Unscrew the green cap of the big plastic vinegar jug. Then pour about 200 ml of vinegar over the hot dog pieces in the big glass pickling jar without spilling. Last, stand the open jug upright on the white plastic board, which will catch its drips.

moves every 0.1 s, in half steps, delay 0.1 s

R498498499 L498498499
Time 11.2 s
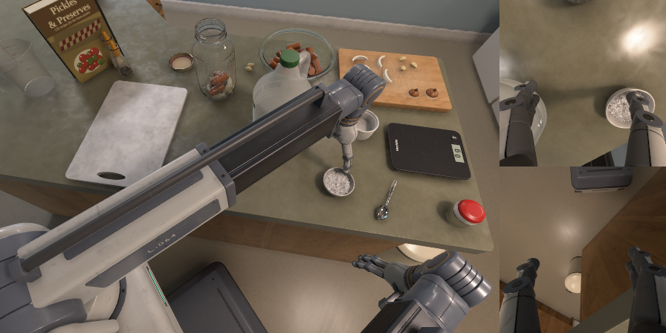C563 R578671255499600500441500581126t500425646i512574647m488574647e559606241 L554655342500600500559500419126t500575645i512426647m488426647e533593327

Rt500498499i500503499m500503499
Rt500490494i500510495m500510495
Rt500481487i500520488m500520488 L499496498
Rt500477483i500524484m500524484
Rt500482485i500519486m500519486
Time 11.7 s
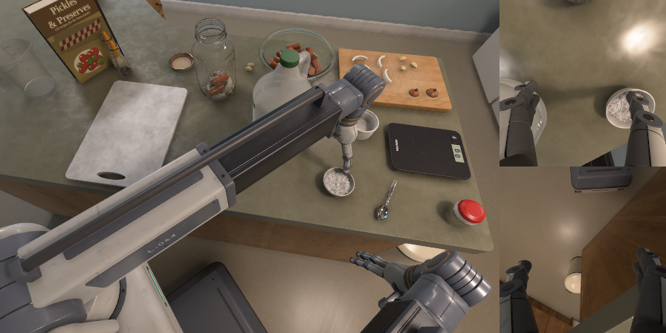C563 R578671255499600500441500581126t500408634i512591637m488591637e559606241 L554655341500600500559500419126t500575645i512426647m488426647e533593327

Rt500490491
Ri500505496m500505496
hold
Lt500499500i500501500m500501500
R496496499 L498494499500504500500t500491500i500509500m500509500
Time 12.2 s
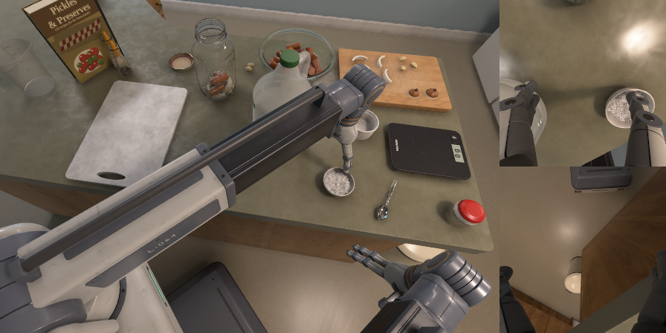C563 R578671255499600500441500581126t500398626i512601629m488601629e559606241 L554655341500600500559500419126t500575645i512426647m488426647e533593327

R494494500501500502500 L499488498499512498500t500488500i500512500m500512500
R487490502505502506500 L501476496495526494500t500489500i500511500m500511500
R478484504505504510500 L502464492494540492500t500492500i500511500m500511500
R471482506507504512500 L502454492494552492500t500493500i500511500m500511500
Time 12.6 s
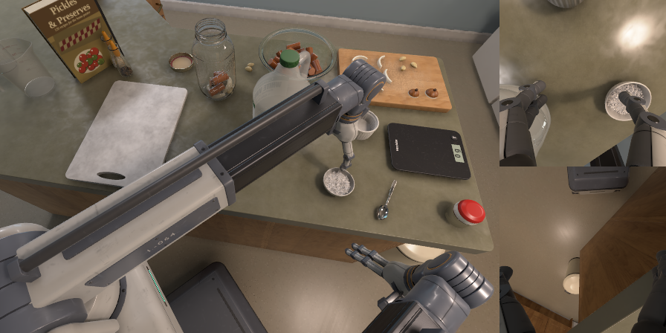C563 R576669256495600502442496581126t500398626i512602629m488602629e558605240 L555650341503600497543496410104t500561646i512440647m488440647e532590328

R469480512509504513500 L500446492495558490500t500494500i500511500m500511500
R469480514510506515500 L498444493495562488500t500494500i500511500m500511500
R468480518510508515500 L493444494496562486500t500494500i500511500m500511500
R468482522510508515500 L488442497498562485500t500493500i500510500m500510500
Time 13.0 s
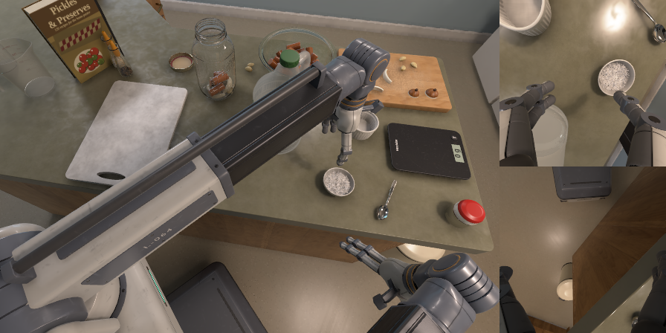C563 R569665259485598509447484583126t500398626i512602629m488602629e558602239 L555639339509599491498491400083t500554646i512454647m488454647e529581330

R469482526512510516500 L484442497500562485500t500492500i500504500m500504500
R470482531511514518500 L482440499503564488500t500491500i500504500m500504500
R470482537511518518500 L475440501505564489500t500491500
R469482543513520519500 L470440504507562490500t500497499i500506499m500506499
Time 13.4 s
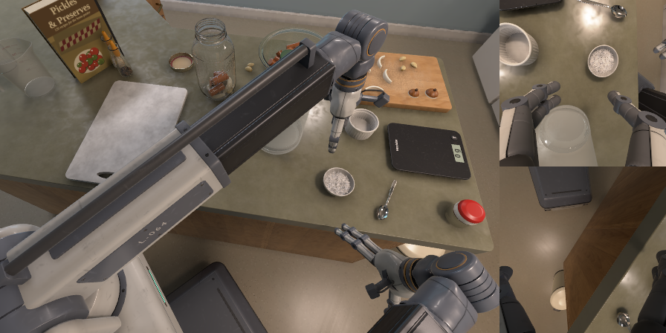C563 R562662267474595519458471586126t500398626i512602629m488602629e558601240 L551627339513598488452496412067t500544646i512460647m488460647e523571331

R468482545513522520500 L463440504511562493500t500480497i500518497m500518497
R469482549512524524500 L458440506512564495500t500495500i500503500m500503500
R470480552513526527500 L453438509514564496500t500502500i500495501m500495501
R470480554513526527500 L452438509515562500500t500508501
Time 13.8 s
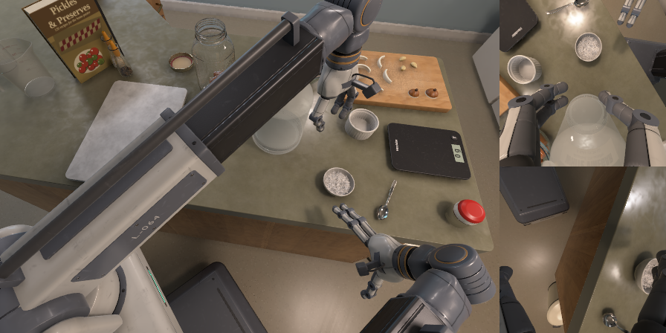C563 R555658278463587533480458589126t500398626i512602629m488602629e558602243 L542614341513599490418505444052t500536645i512467646m488467646e516560331

R469478555512526529500 L450440508518562503500
R469478555512528531500 L450440512519562506500
R467478555511528533500 L450440514519562508500
R467478555511526534500 L452442515516560509500
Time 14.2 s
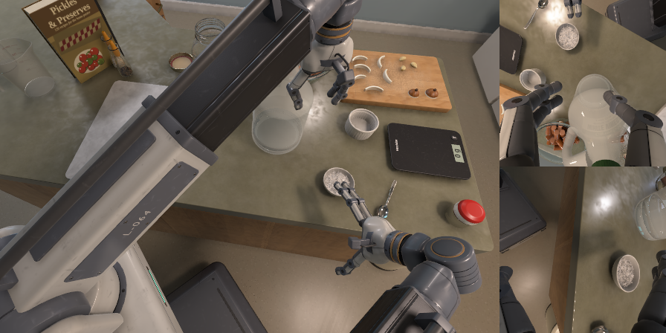C563 R547653292452572549513450586126t500398626i512602629m488602629e558605246 L530600344506600501400506493061t500540646i512462647m488462647e510549328

R467478555511528534500 L454446515516560511500
R468480557513528535500 L459452517515562513500
R466482557514528538500 L463456518513564512500
R468484557513530539500 L468462522510564509500
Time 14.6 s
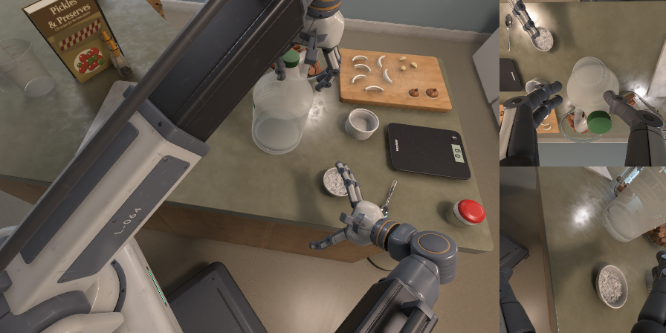C563 R541649303447556564540450577126t500398626i512602629m488602629e555610249 L523591348500600509406497533061t500540646i512462647m488462647e505541327

R470486560511530541500 L474468526506562508500
R472488560510530543500 L479476527504562507500
R472490559512530545500 L486482527502564507500
R472490559509530547500 L490488526500564506500
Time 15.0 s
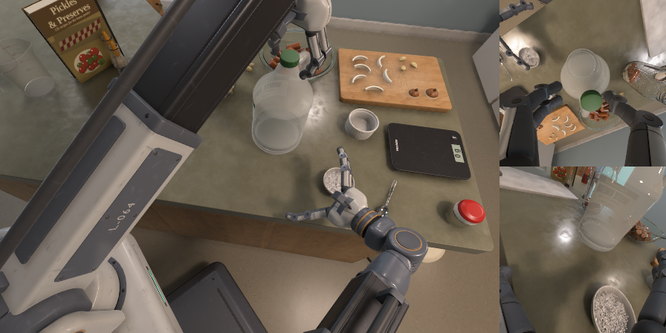C563 R535647317449534579570463561126t500398626i512602629m488602629e549619252 L518586354500599512431491572061t500540646i512462647m488462647e502537331

R475490557509528547500 L495494525498564506500
R477492556507526548500 L496496526494564505500
R478494552506524550500 L499498525493564504500
R479494548505522547500 L501498523493562504500
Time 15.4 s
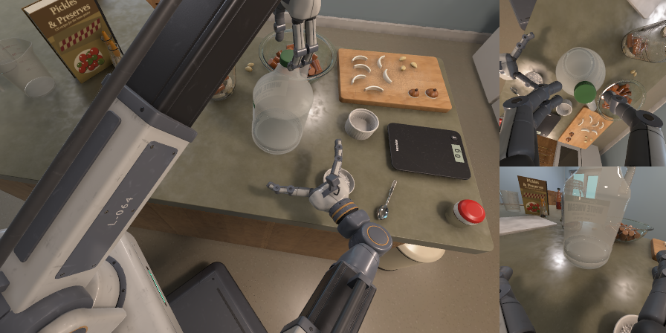C563 R530645330457513589589491544126t500398626i512602629m488602629e542628257 L518585360501600508473493596061t500540646i512462647m488462647e502536338

R481498542504520543500 L502500521493556502500
R485500531502514534500 L500498515493544502500
R490500518501508523500 L500498508494530500500
R496498507502504513500 L501498504498516499500
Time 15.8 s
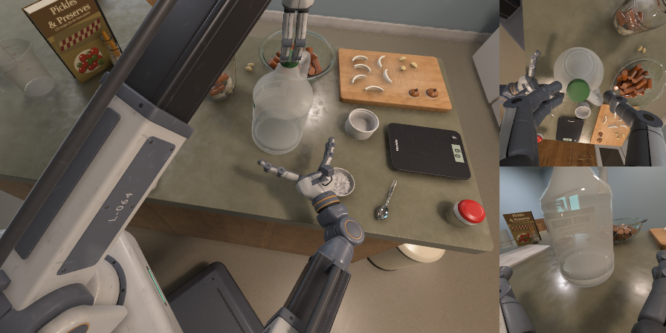C563 R528645337465501594593514534126t500398626i512602629m488602629e535634261 L518586364502600502506498600061t500540646i512462647m488462647e502535345

R496498501501502504500
L499498498500500500500
hold
hold
hold
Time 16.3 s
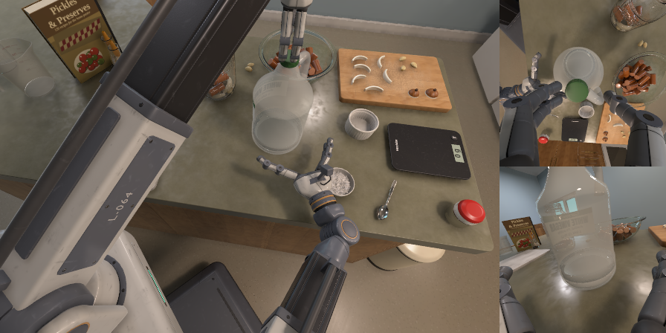C563 R527645338466500594593516533126t500398626i512602629m488602629e535635262 L518586364502600502508498600061t500540646i512462647m488462647e502535346

L499496498
R499494498 L497494495
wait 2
R499496498
hold
R500496500 L501496496
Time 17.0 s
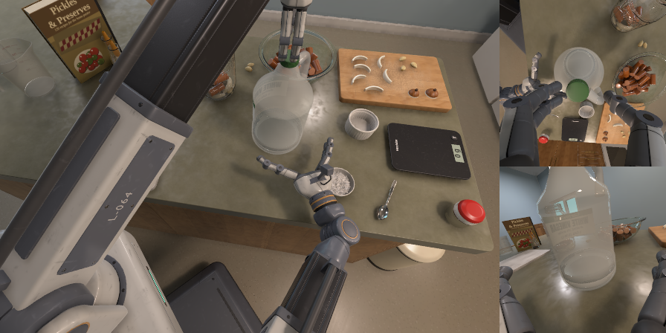C563 R527644338466500594593516533126t500398626i512602629m488602629e535634261 L518586364502600502508498600061t500540646i512462647m488462647e502535345

R500496508500494500500 L504500493
R501494519500486500500 L507502490500502500500
R500490534501476498500 L508504488499504502500
R498488548502468501500 L508504488
